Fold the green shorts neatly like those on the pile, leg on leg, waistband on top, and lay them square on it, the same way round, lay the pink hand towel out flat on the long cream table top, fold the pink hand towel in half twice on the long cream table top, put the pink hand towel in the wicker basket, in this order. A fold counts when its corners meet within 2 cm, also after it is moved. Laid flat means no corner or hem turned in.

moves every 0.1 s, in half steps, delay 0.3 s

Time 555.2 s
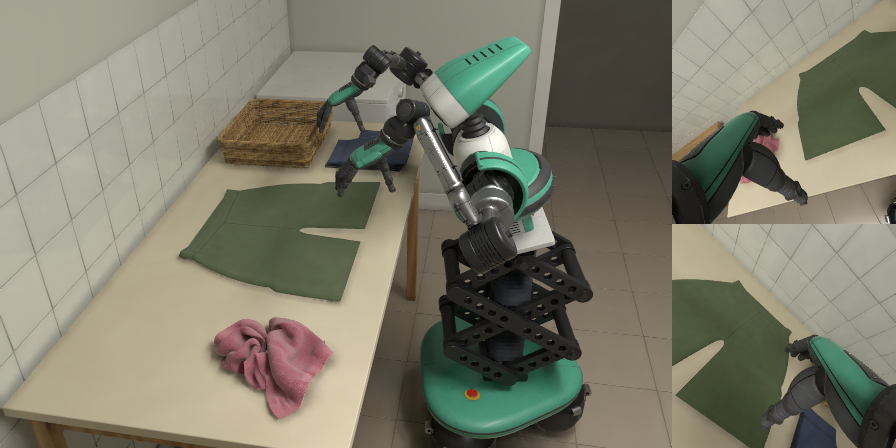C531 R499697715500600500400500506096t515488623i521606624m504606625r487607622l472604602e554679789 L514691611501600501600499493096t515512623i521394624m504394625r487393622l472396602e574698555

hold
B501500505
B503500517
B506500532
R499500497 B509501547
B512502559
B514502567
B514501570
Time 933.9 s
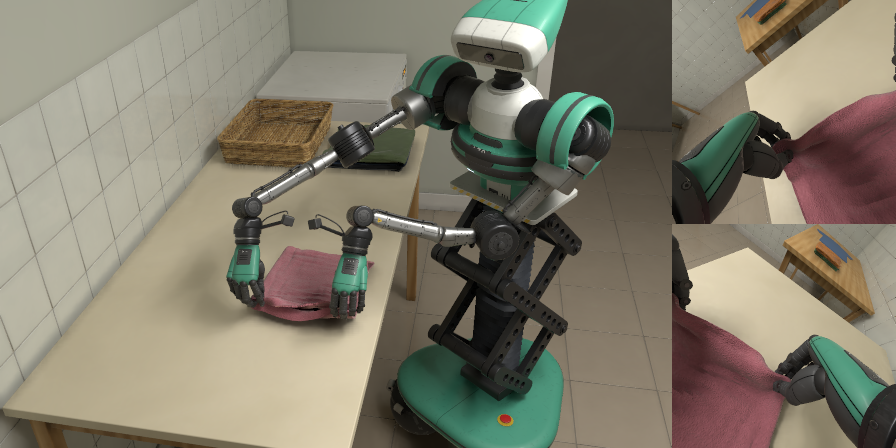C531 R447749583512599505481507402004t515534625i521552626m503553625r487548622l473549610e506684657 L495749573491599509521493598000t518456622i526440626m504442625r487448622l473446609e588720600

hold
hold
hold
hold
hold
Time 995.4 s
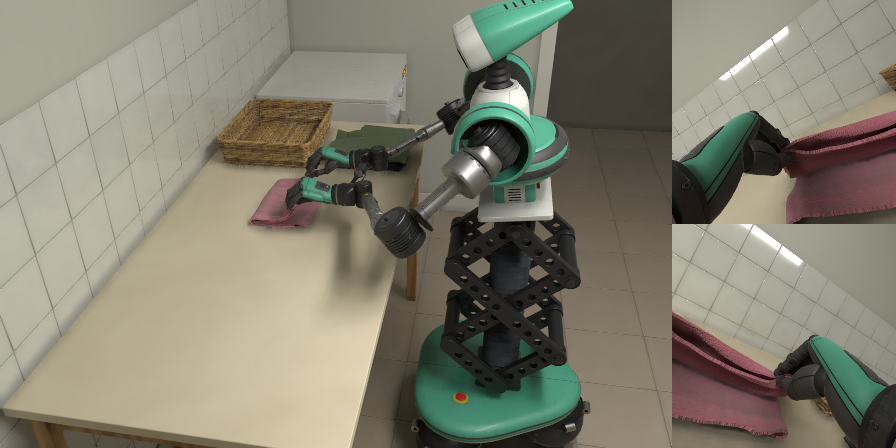C531 R473745739426567505436428526000t513542624i522553626m502552627r487547621l472549609e592718781 L463743692430566525568573498000t519461625i522445627m502450626r487453622l472451609e533712597

L500496500
R502496501
Re502496501 Le500496500
R499496502
hold
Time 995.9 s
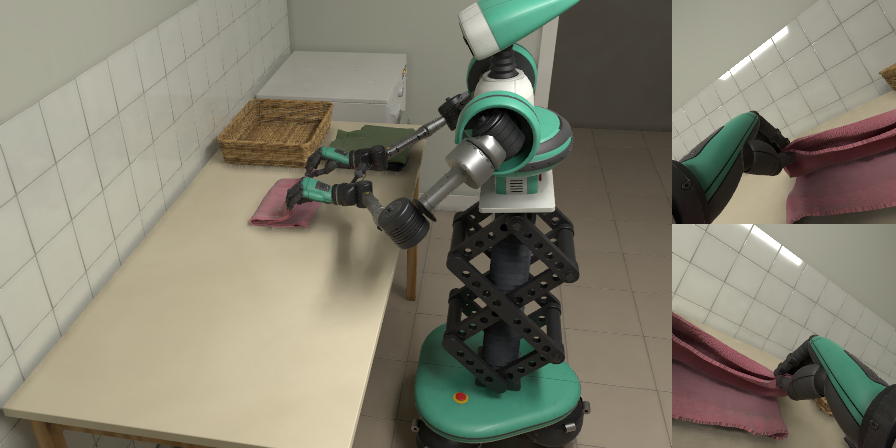C531 R473745739426567505436428526000t513542624i522553626m502552627r487547621l472549609e592715779 L463743692430566525568573498000t519461625i522445627m502450626r487453622l472451609e534709598

hold
hold
hold
hold
R503498499 L503500499
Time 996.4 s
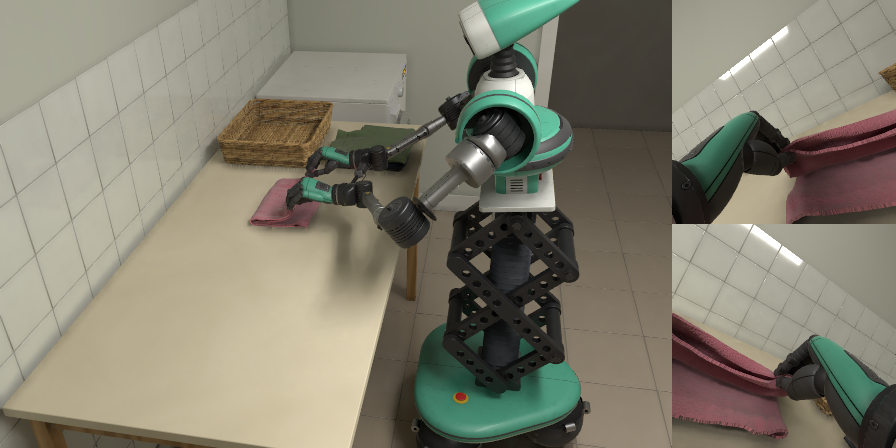C531 R473745739427568505436428526000t513542624i522553626m502552627r487547621l472549609e593715779 L463743692430567525568573498000t519461625i522445627m502450626r487453622l472451609e534708598

R504500500 L504502500
R509504499501500503500 L506506500499500502500
R510504497 L507508498
R511506498500500504500 L510510497501502503500
R513508499 L511512498
R514510497500500504500 L511512500501500503500
R514510497500500504500 L511512500
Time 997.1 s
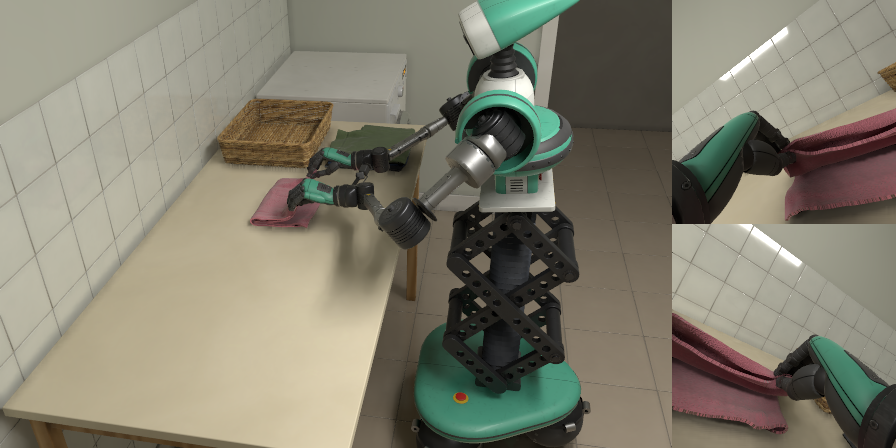C531 R474746738426567505436427526000t513542624i522553626m502552627r487547621l472549609e594715779 L464745692429566525568574497000t519461625i522445627m502450626r487453622l472451609e535709598

R514512497500500504500 L511514498500500504500
R513512499501500503500 L511514498500500504500
R510512497501500503500 L509510499
R507508498501500503500 L507508498501498503500
R507508498501500503500 L504508500
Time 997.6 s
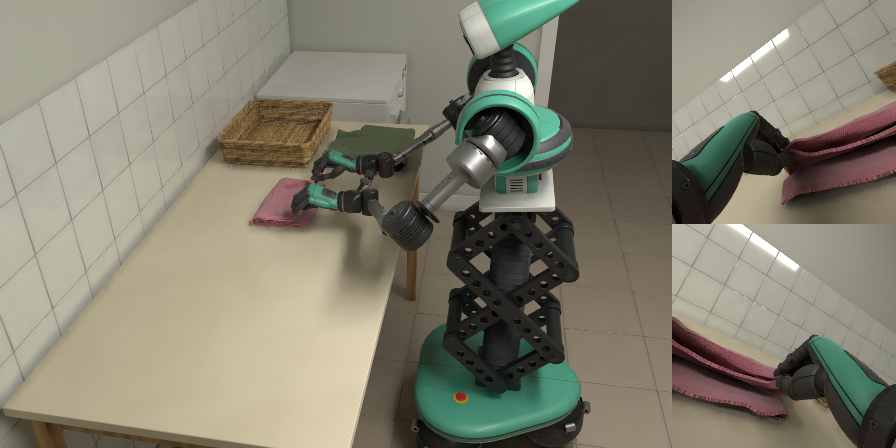C531 R478749738423564506439425525000t513542624i522553626m502552627r487547621l472549609e596717779 L467748691428564526566575498000t519461625i522445627m502450626r487453622l472451609e537711598

L504506500499500502500
R503502499
hold
hold
hold
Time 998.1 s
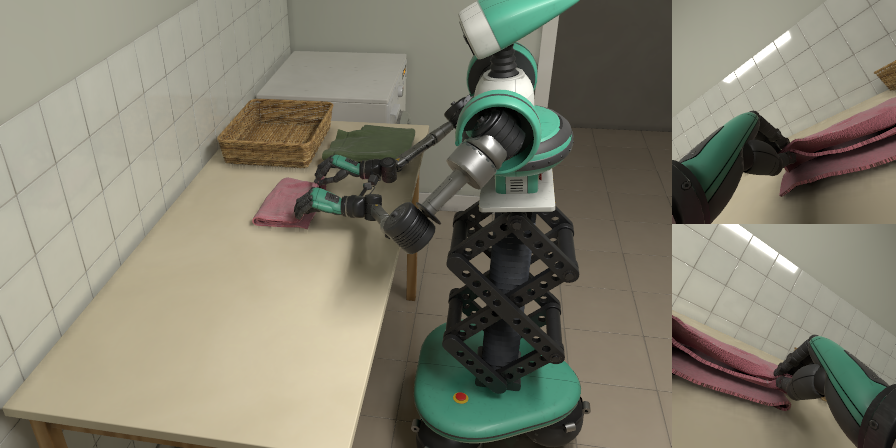C531 R480751737422562506441423525000t513542624i522553626m502552627r487547621l472549609e598718778 L468751691426562526564577498000t519461625i522445627m502450626r487453622l472451609e538713598

R497492501 L497492501501500498500
R493484502499500497500 L496484500500500496500
R491474501498500493500 L494474500498500495500
R489466502499500491500 L491468501498502493500
R487456501499498491500 L491458501499502491500e485474488
R489450502497498490500 L491450501498502489500
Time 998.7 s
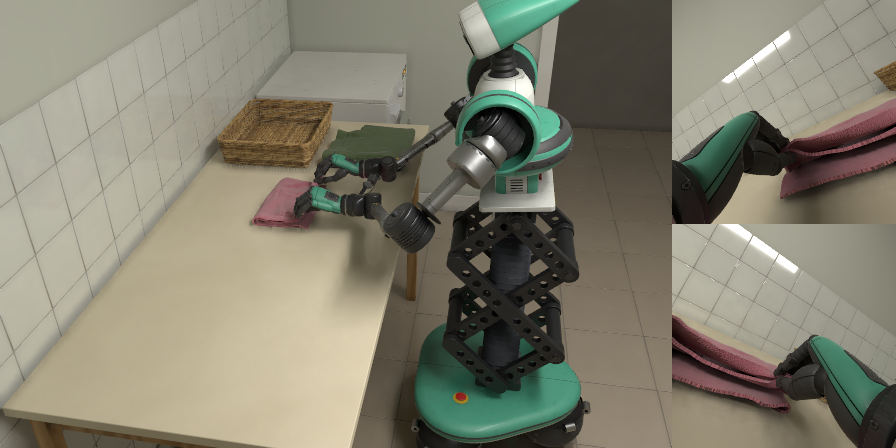C531 R479750737423563506440424525000t513542624i522553626m502552627r487547621l472549609e597718778 L468749691427563526565576498000t519461625i522445627m502450626r487453622l472451609e537712598

R490446503498498489500e484470520 L494446500498500489500
R493446502498498489500e482470519 L496446500498500489500
R496446500499498491500e485472518 L497446501498502489500
R498446499499498491500 L500448500497502490500
R500444500499500491500 L501444498498502493500
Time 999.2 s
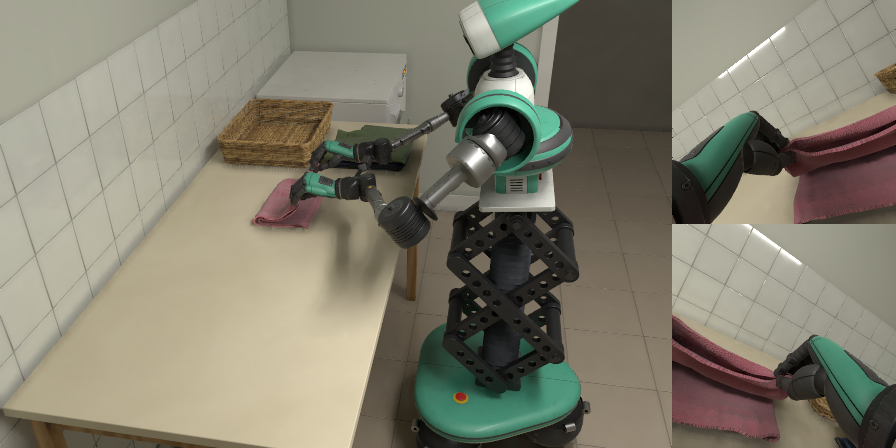C531 R476739738429570504433431526000t513542624i522553626m502552627r487547621l472549609e594712782 L466738691433570526572570496000t519461625i522445627m502450626r487453622l472451609e534706595

R502446501498500493500 L503444499498502493500
R504448500498498493500 L503446499498500493500e489472496
R504446500498498493500 L503446499498500493500e486472497
R504446500498498493500 L504446500498502493500e489474496
R504448500498498493500 L504450500498502493500e491478496
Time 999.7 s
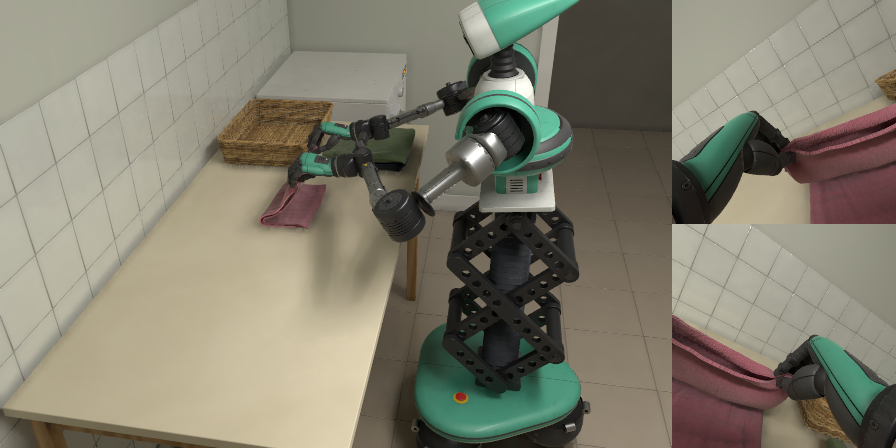C531 R476723738435576502427437526000t513542624i522553626m502552627r487547621l472549609e591704787 L466723691441577525578563493000t519461625i522445627m502450626r487453622l472451609e531698592

R504444500498500493500 L503446499500500494500e490476498
R507448498499500491500 L507446498499500491500e489476500
R510448497498498493500 L508446496499500491500e489476500
R509446499498498493500 L510446497498502493500e492476499
R513448499498498493500 L513448499498502495500e492476499
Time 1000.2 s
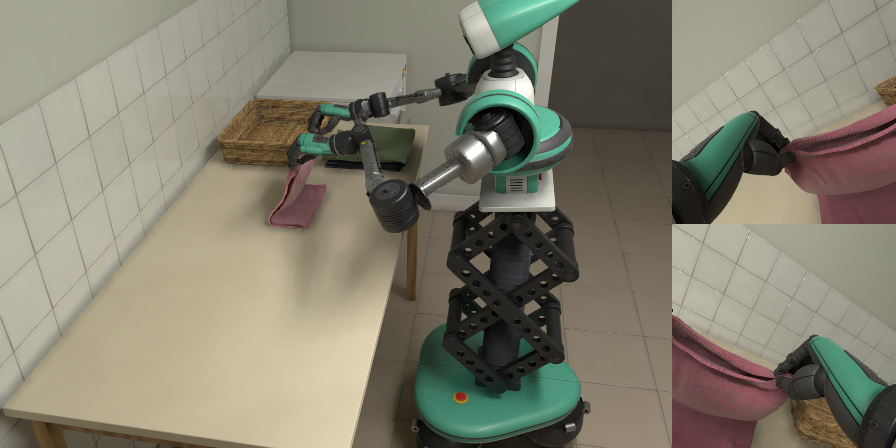C531 R477710738440580500423442526000t513542624i522553626m502552627r487547621l472549609e588699789 L467710691445580525581558492000t519461625i522445627m502450626r487453622l472451609e528693592

R516448497500500494500 L516450497500500496500
R518452496500500494500 L518452496500500494500
R521452495498498493500 L521450495498500493500
R523452496498498493500 L524452494498502493500
R526454495500500494500 L526454495498502493500
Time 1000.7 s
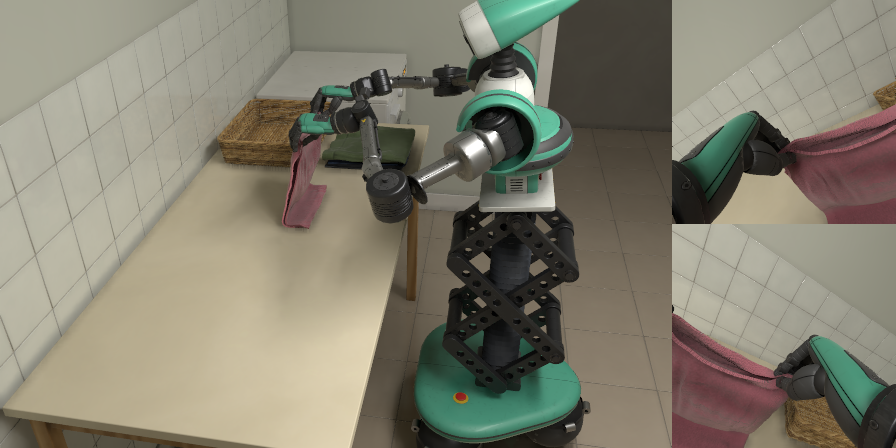C531 R481696737445584498419448526000t513542624i522553626m502552627r487547621l472549609e585693791 L471696691451584524584553490000t519461625i522445627m502450626r487453622l472451609e526687592

R530456494498500493500e493476506 L528458493498500493500
R533458493498498493500e497474507 L533458493498500493500e493476502
R534460494 L534460494498502493500e496476500
R537464493500500496500 L539462493e496478500
R540468491498500493500 L541468492500500496500
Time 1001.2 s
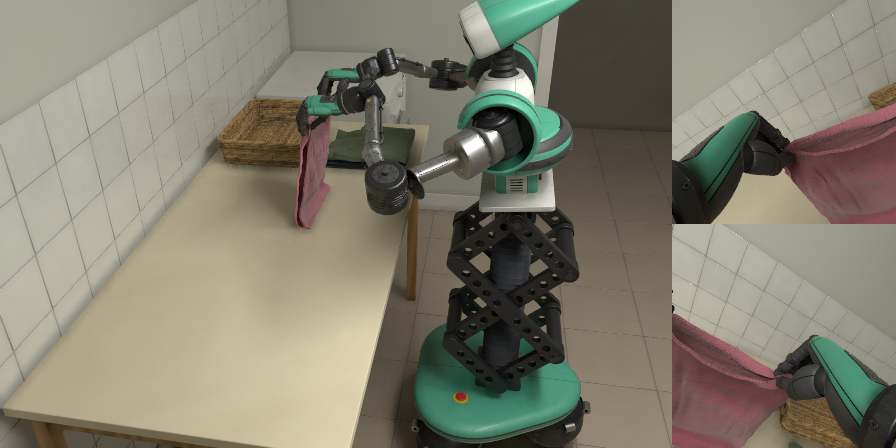C531 R488684735451587497416453526000t513542624i522552626m502552627r487547621l472549609e583687792 L477684689456587524588547489000t519462625i522445627m502450626r487453622l472451609e524682593

R540470490498498493500 L540472491500500494500
R537476493 L537476493
R532482495499500497500 L532482495498502495500
R526488495500500496500 L525486497
R517492496 L518492496
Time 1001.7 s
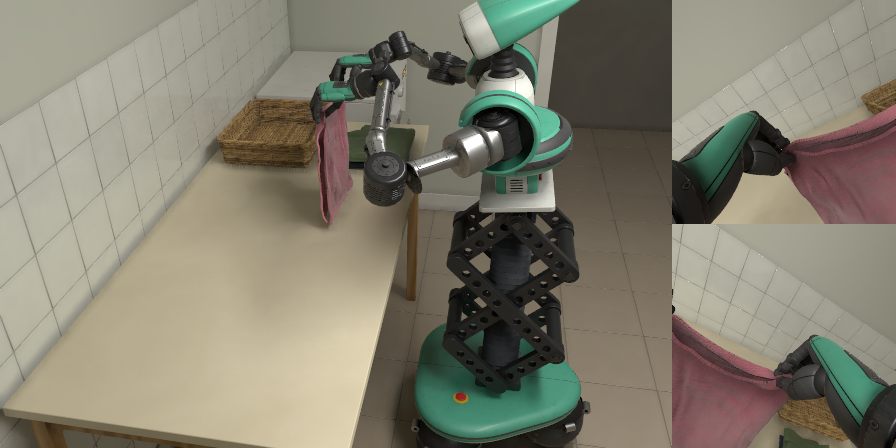C531 R498675733455589495413458526000t513542624i522552626m502552627r487547621l472549609e583683793 L488675687461589523590543488000t519462625i522445627m502450626r487453622l472451609e523677593

R508496496
R503498499
hold
hold
hold
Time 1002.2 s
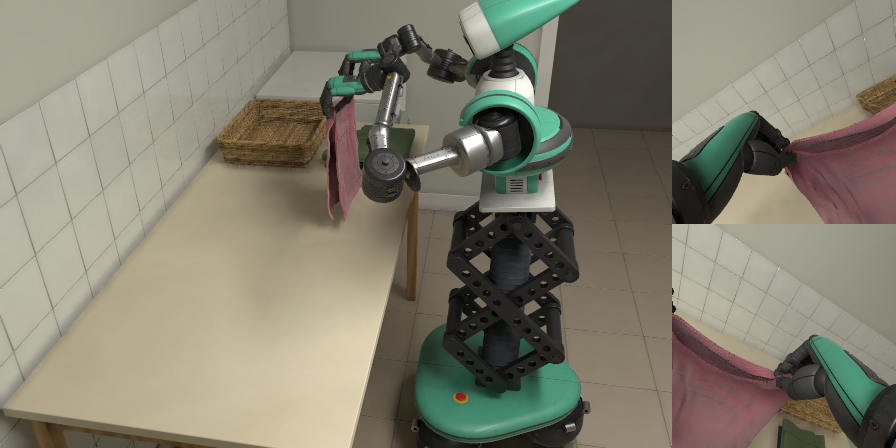C531 R504672732457590495412459526000t513542624i522552626m502552627r487547621l472549609e583681793 L494672685463590523590541487000t519462625i522445627m502451626r487453622l472451609e522675594

hold
hold
hold
hold
hold
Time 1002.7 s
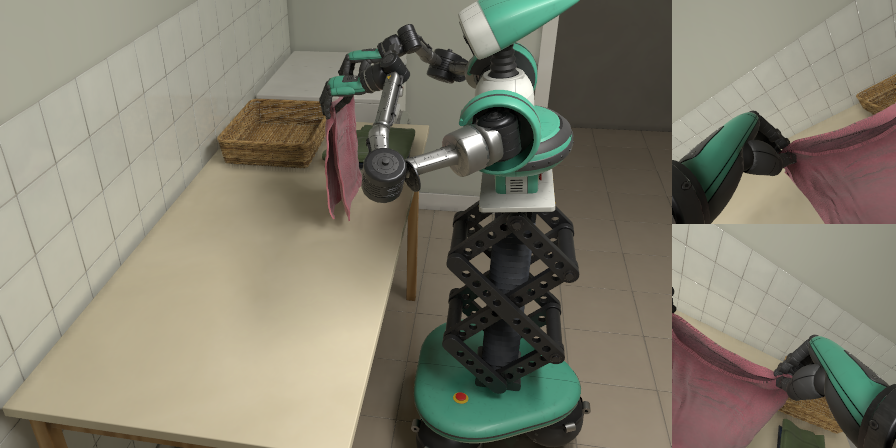C531 R504672732457590495412459526000t513542624i522552626m502552627r487547621l472549609e583681793 L494672685463590523590541487000t519462625i522445627m502451626r487453622l472451609e522675594

hold
hold
hold
hold
hold
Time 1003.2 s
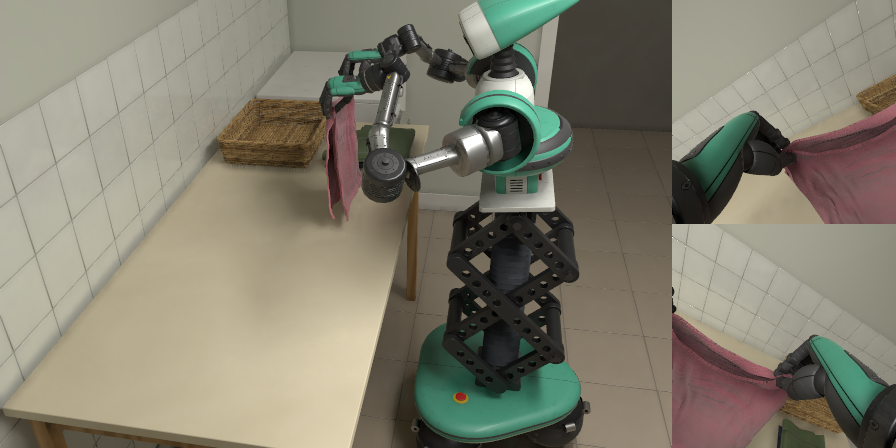C531 R504672732457590495412459526000t513542624i522552626m502552627r487547621l472549609e583681793 L494672685463590523590541487000t519462625i522445627m502451626r487453622l472451609e522675594

hold
hold
hold
hold
B495500500
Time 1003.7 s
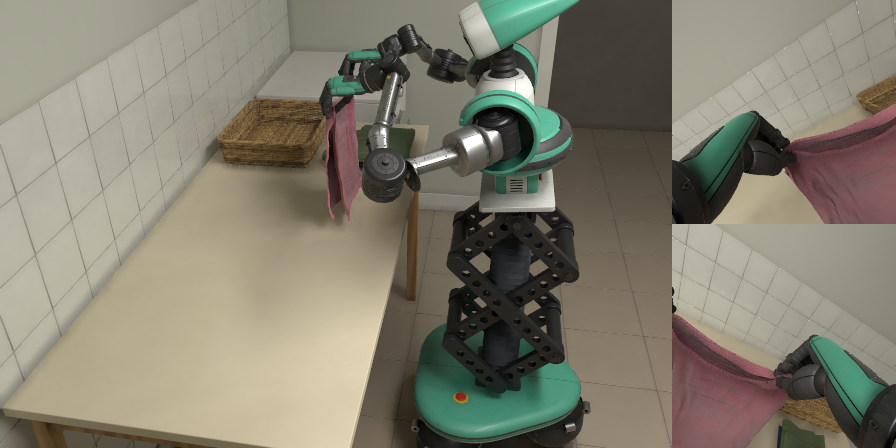C531 R504672732457590495412459526000t513542624i522552626m502552627r487547621l472549609e583681793 L494672685463590523590541487000t519462625i522445627m502451626r487453622l472451609e522675594

B484500500
B471500500
B459499500
B449499501
B442499501
B438500500
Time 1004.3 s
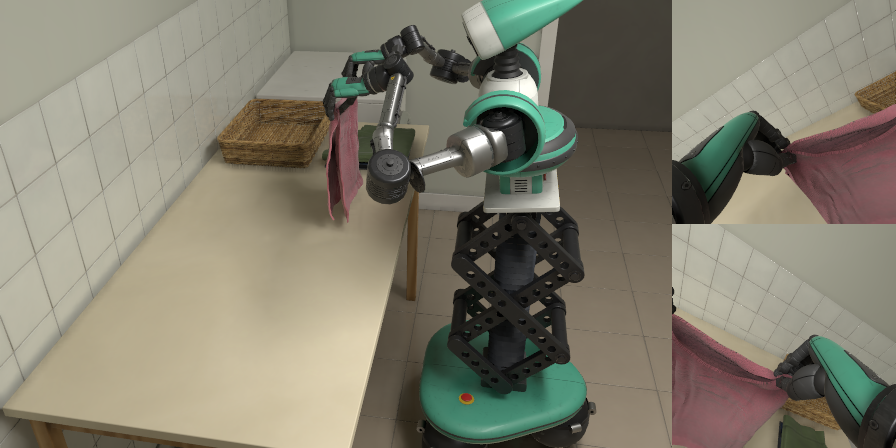C531 R508673731458590495412460526000t513542624i522552626m502552627r487547621l472549609e589681792 L498673684464590522591540487000t519462625i522445627m502451626r487453622l472451609e529675592

B438500500
B440499500
B444499500
B451499500
B460500501
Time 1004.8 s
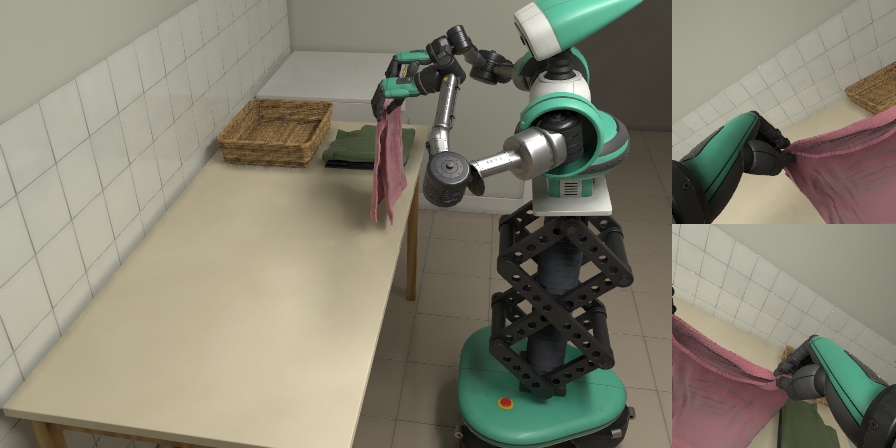C531 R541672724457590495412459526000t513542624i522552626m502552627r487547621l472549609e619681785 L530672677463590523590541487000t519462625i522445627m502451626r487453622l472451609e559675585

B472500501
B485500500
hold
hold
hold
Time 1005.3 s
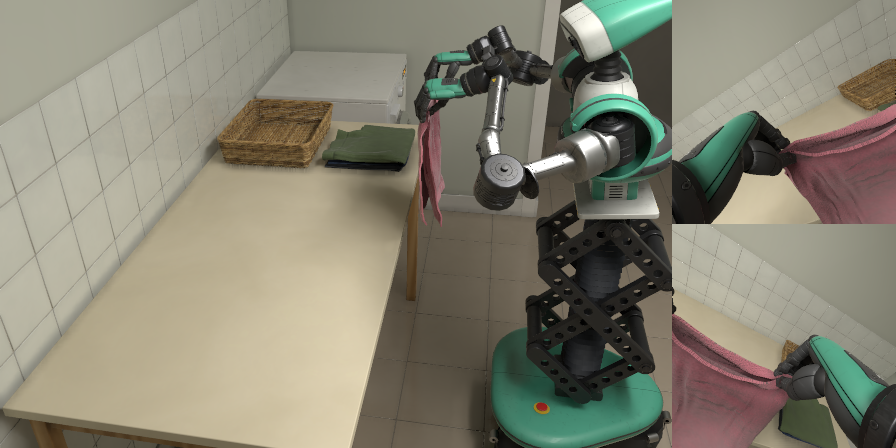C531 R565672718456590495412459525000t513542624i522552626m502552627r487547621l472549609e643681780 L555672672462590523590541487000t519462625i522445627m502451626r487453622l472451609e583675580

hold
hold
hold
hold
hold
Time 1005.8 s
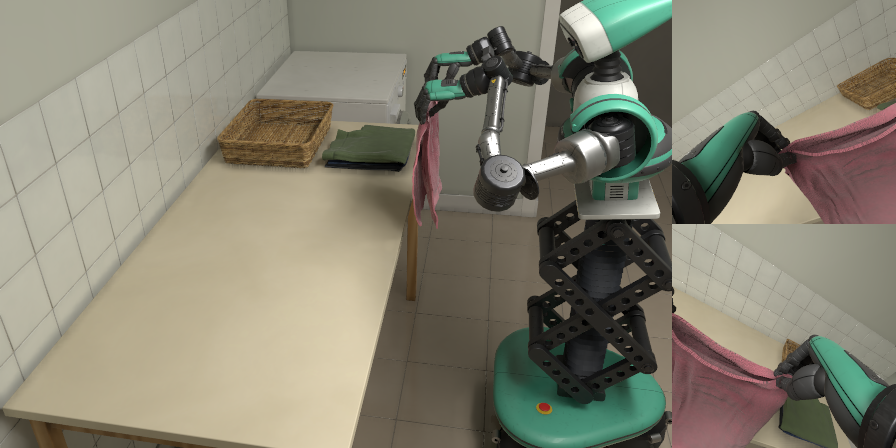C531 R565673719457590495412460526000t513542624i522552626m502552627r487547621l472549609e644681780 L554672672463590522591540487000t519462625i522445627m502451626r487453622l472451609e584675580

hold
hold
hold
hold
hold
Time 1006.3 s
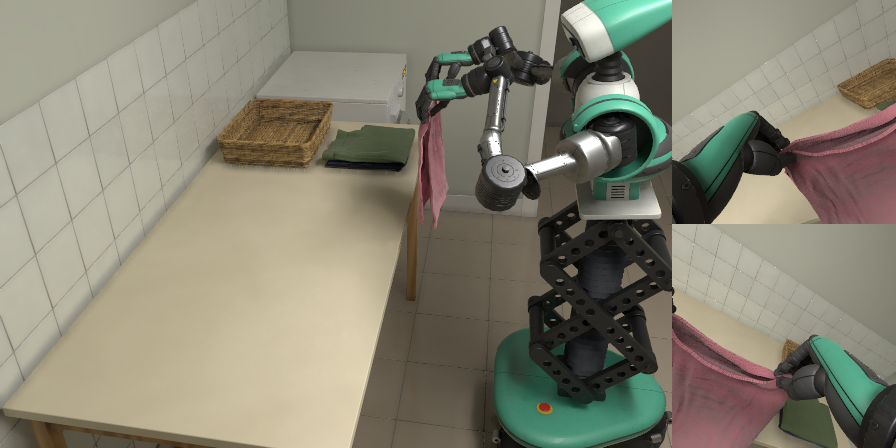C531 R565672718457590495412460525000t513542624i522552626m502552627r487547621l472549609e644681780 L555672672463590522591540487000t519462625i522445627m502451626r487453622l472451609e584675580

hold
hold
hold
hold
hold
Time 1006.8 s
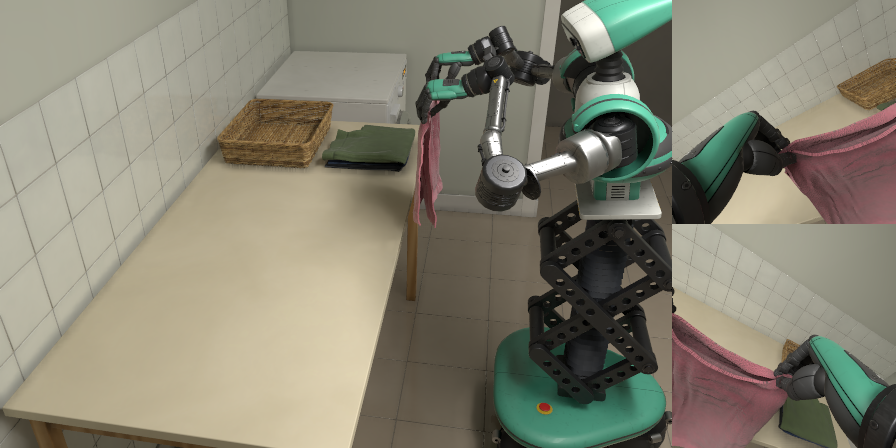C531 R565672718457590495412459525000t513542624i522552626m502552627r487547621l472549609e644681780 L555672672463590523591541487000t519462625i522445627m502451626r487453622l472451609e584675580

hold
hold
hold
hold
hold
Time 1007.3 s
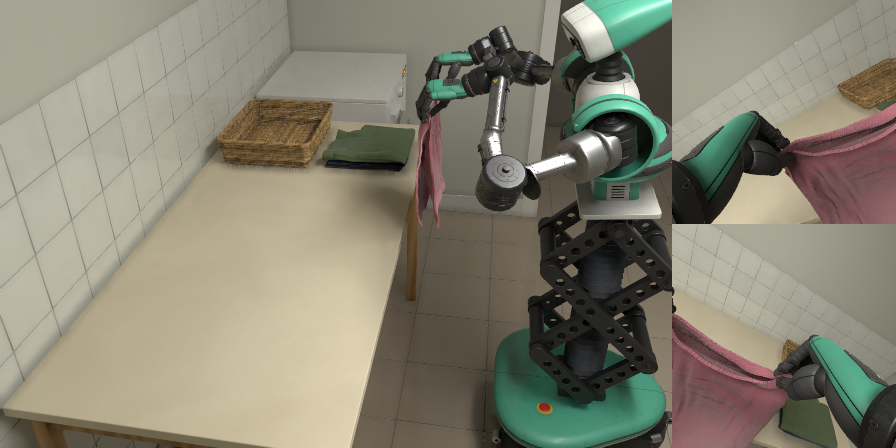C531 R565672718457590495412459525000t513542624i522552626m502552627r487547621l472549609e644681780 L555672672463590523590541487000t520462625i522445627m502451626r487453622l472451609e584675580

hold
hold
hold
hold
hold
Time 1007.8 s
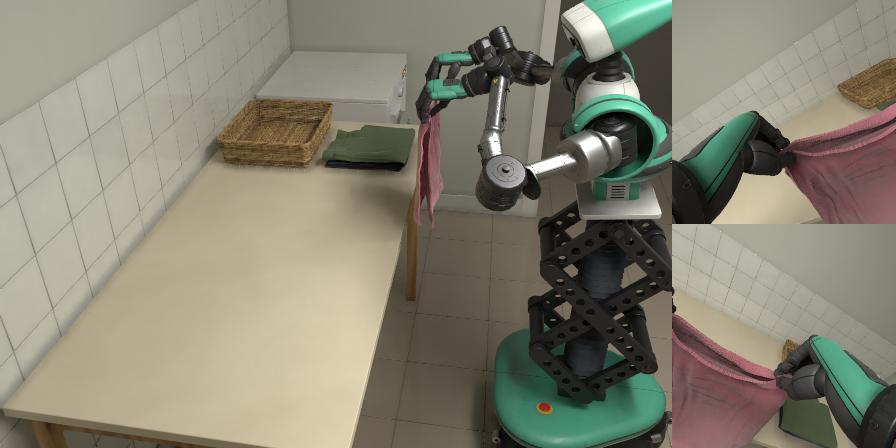C531 R565672718457590495412459525000t513542624i522552626m502552627r487547621l472549609e644681780 L555672672463590523590541487000t520462625i522445627m502451626r487453622l472451609e584675580

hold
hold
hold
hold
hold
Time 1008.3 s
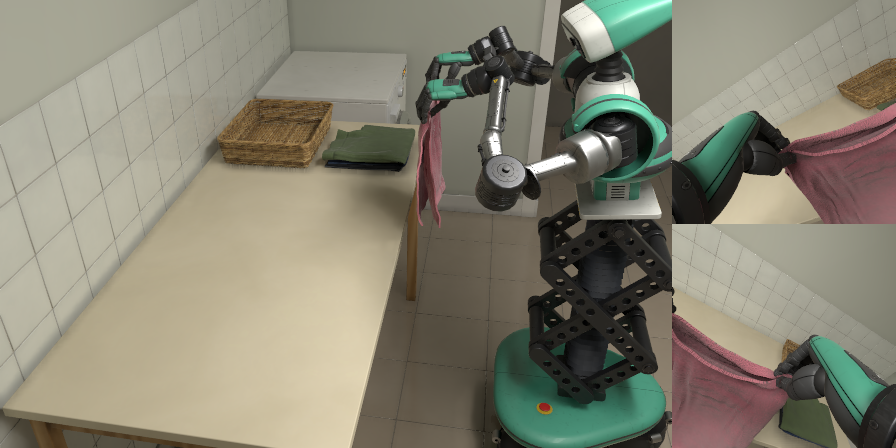C531 R565672718457590495412459525000t513542624i522552626m502552627r487547621l472549609e644681780 L555672672463590523590541487000t520462625i522445627m502451626r487453622l472451609e584675580

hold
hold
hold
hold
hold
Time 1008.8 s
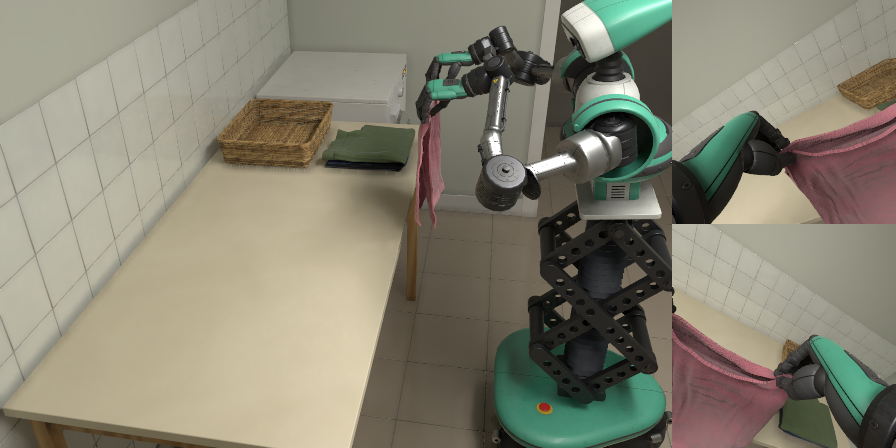C531 R565672718457590495412459525000t513542624i522552626m502552627r487547621l472549609e644681780 L555672672463590523590541487000t520462625i522445627m502451626r487453622l472451609e584675580

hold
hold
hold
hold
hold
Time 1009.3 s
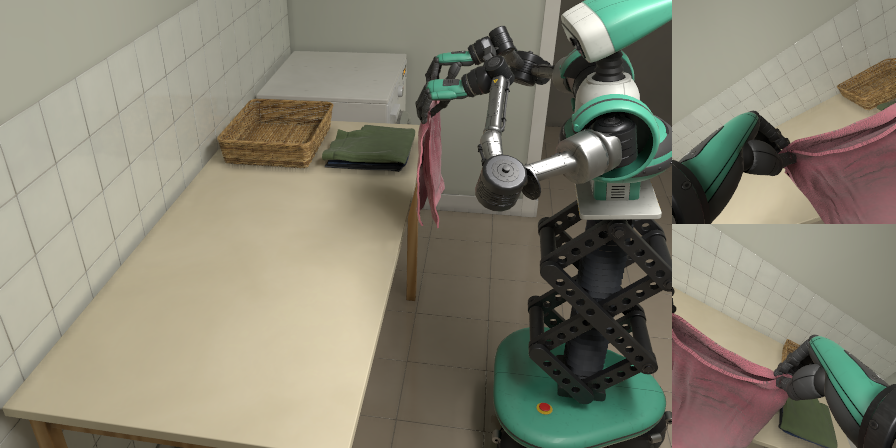C531 R565672718457590495412459525000t513542624i522552626m502552627r487547621l472549609e644681780 L555672672463590523590541487000t520462625i522445627m502451626r487453622l472451609e584675580

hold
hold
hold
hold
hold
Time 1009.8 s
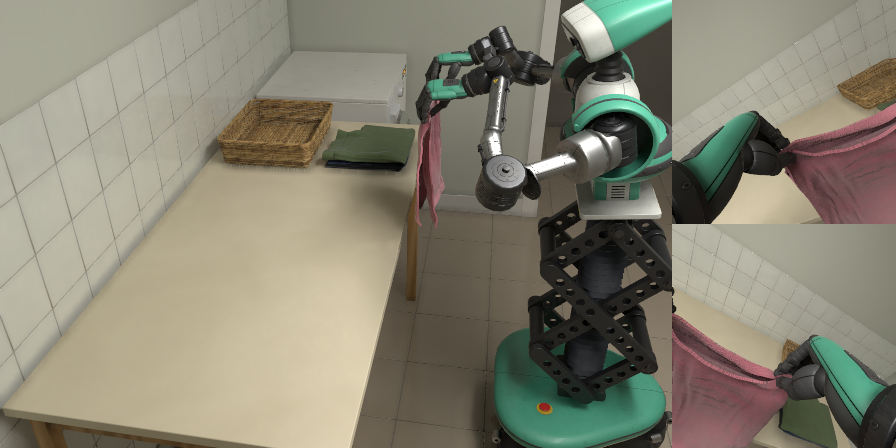C531 R565672718457590495412459525000t513542624i522552626m502552627r487547621l472549609e644681780 L555672672463590523590541487000t520462625i522445627m502451626r487453622l472451609e584675580

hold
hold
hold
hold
R500504500 L500506500
R500512500 L500512500
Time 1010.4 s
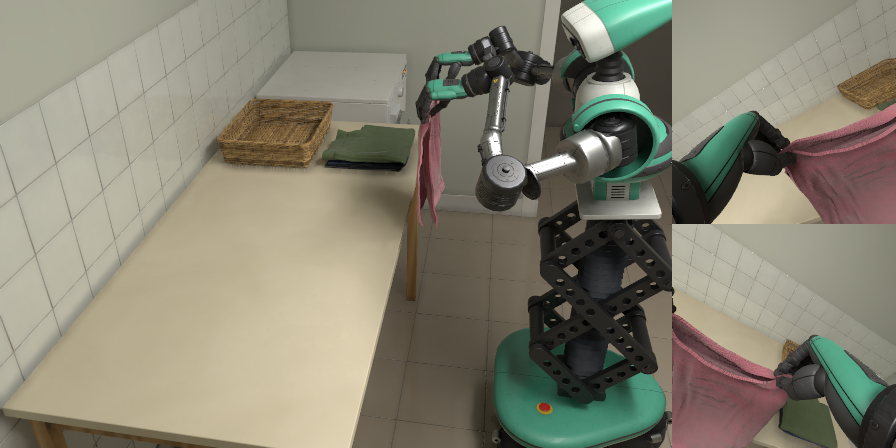C531 R565672718457590495412459525000t513542624i522552626m502552627r487547621l472549609e644681780 L555672672463590523590541487000t520462625i522445627m502451626r487453622l472451609e584675580

R502522501 L502520501
R502528501 L502528501
R500534500 L500536500
R500540500 L500542500
R501544498 L501544498
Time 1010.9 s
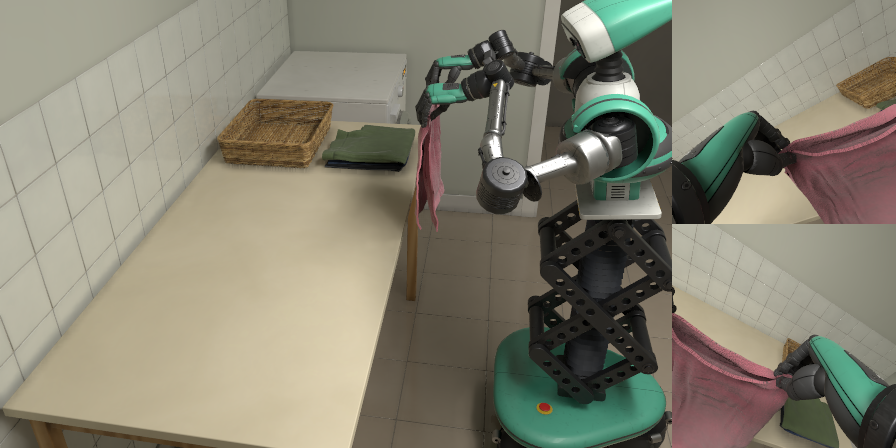C531 R565676718457590495412459525000t513542624i522552626m502552627r487547621l472549609e645682781 L555676672463590523591540487000t520462625i522445627m502451626r487453622l472451609e585677580

R502546501 L501544498
R502544501 L500544500
R500544500 L502546501
R500544500 L502544501e509512488
R500544500 L500544500
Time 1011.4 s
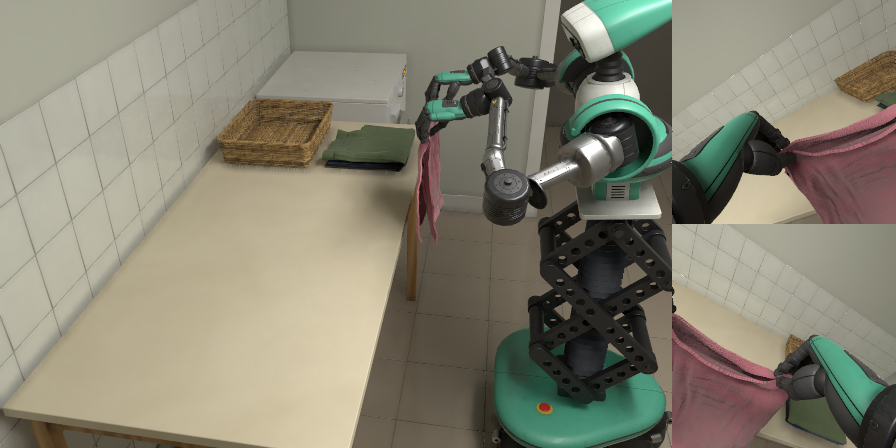C531 R565687719457590495412459526000t513542624i522552626m502552627r487547621l472549609e650686782 L555687672463590523591540487000t520462625i522445627m502451626r487453622l472451609e587682577

R498544499499500497500 L497544501499500497500
R493542502 L494544500
R483538504499498497500 L484538503499500497500
R474532505499498497500 L473532505499500497500
R467528507499500497500e489506494 L466528506499502497500
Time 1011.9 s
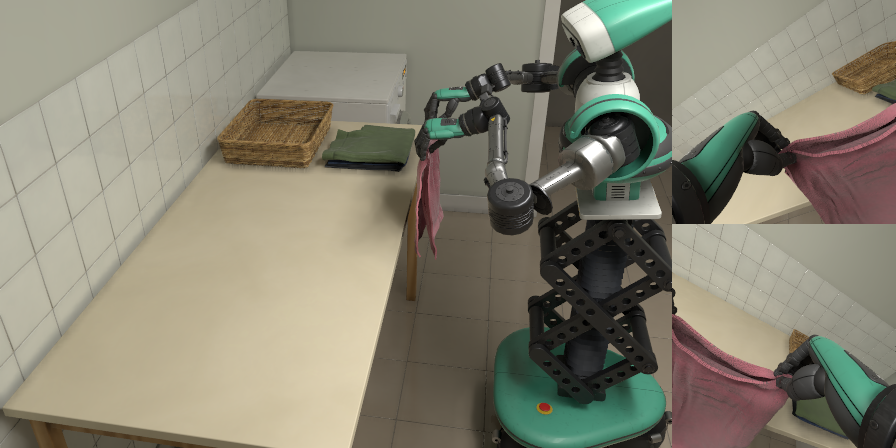C531 R565700718458591494412460526000t513542624i522552626m502552627r487547621l472549609e655690782 L555700672464591522591539487000t520462625i522445627m502451626r487453622l472451609e589687574

R463526507499500497500 L463526507499502497500
R463522507500500496500 L463522507501500496500
R463522507 L463522507501500496500
R462520509501500498500 L461520507
R460518509501498498500 L461518507499500497500t502456474e495496509
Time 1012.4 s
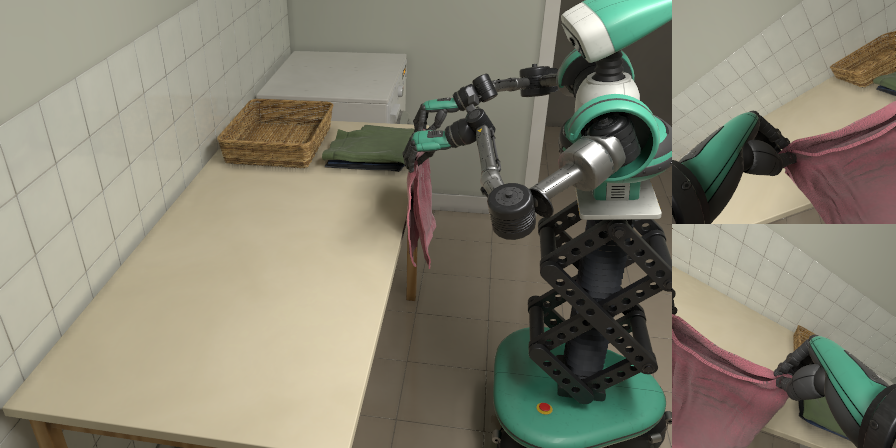C531 R557708720460592493411463525000t513542624i522552626m502552627r487547621l472549609e654692781 L547708674466592522592537486000t520462625i522445627m502451626r487453622l472451609e590690575

R460516509499498497500 L459516506
R460514509 L459514506499500497500
R460514510 L459514508
R458514510501500498500 L459512508501502498500
R459514508 L459514508
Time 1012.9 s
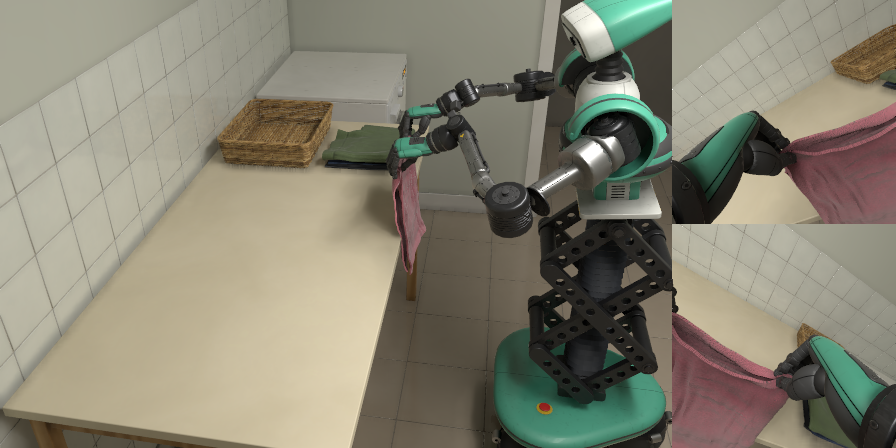C531 R546714723463593493409466525000t513542624i522552626m502552627r487547621l472549609e649695778 L536714676469593521593534486000t520462625i522445627m502451626r487453622l472451609e589690577

R459514508499500497500 L459514508501500498500
R459514508 L459514508
R460514510e477498487 L459514508498500499500
R460514510501500498500 L459514506498500499500
R459512508 L460514509501500498500e491494518
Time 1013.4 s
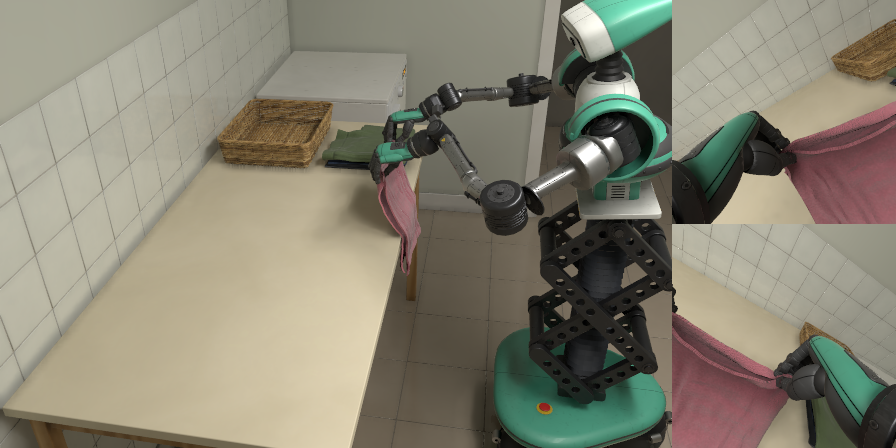C531 R535718725465593492409468525000t513542624i522552626m502552627r487547621l472549609e643697773 L525718678471593522594532485000t520462625i522445627m502451626r487453622l472451609e588691582

R459512508 L459514508501500498500
R459514508499500497500 L459512508
R459514508 L459512506501500498500
R460512510 L459514508
R460512510500500500500 L459514508499500497500
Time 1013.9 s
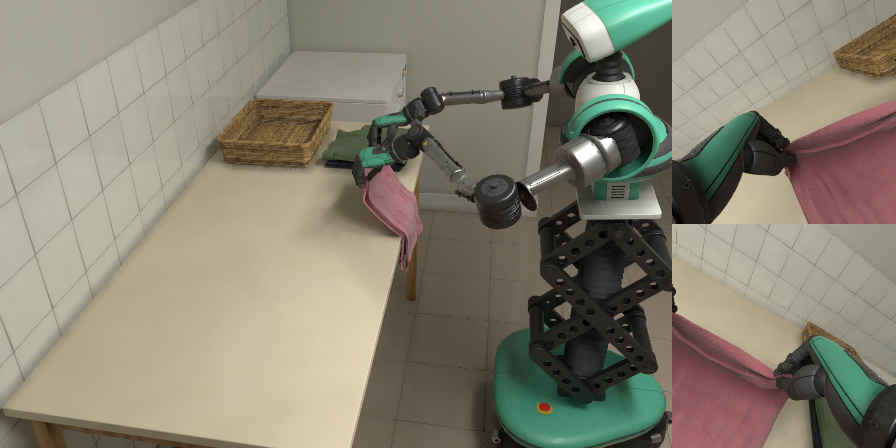C531 R523722727467594492408469525000t513542624i522552626m502552627r487547621l472549609e636697769 L513722681473594521594531485000t520462625i522445627m502451626r487453622l472451609e585691587

R459512508 L459512508
R459514508501500498500 L459512508
R459514508 L459512508500500500500
R458512510 L459512508
R460512509500500500500 L461512507501500498500
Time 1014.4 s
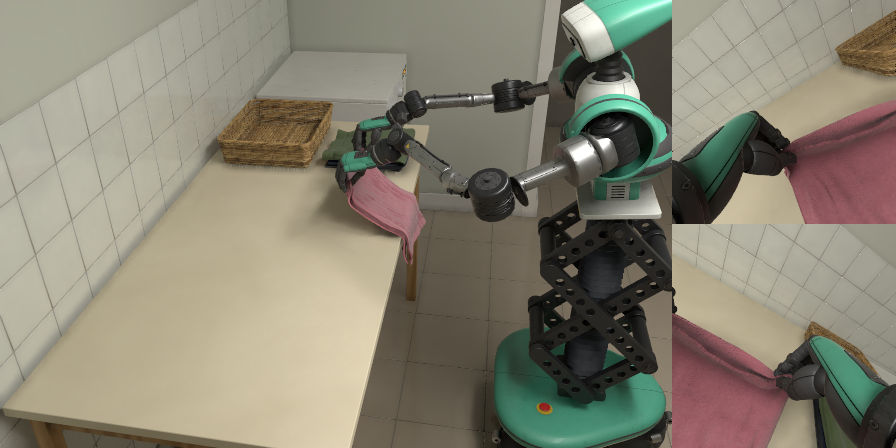C531 R512726730468594491407471525000t513542624i522552626m502552627r487547621l472549609e629697763 L502726683475595521595528485000t520462625i522445627m502451626r487453622l472451609e583691595

R465510508 L466512506
R472508507501500498500 L470510506
R479506505 L479506505498500499500
R486502503500500500500 L486502503
R493500502 L493500502
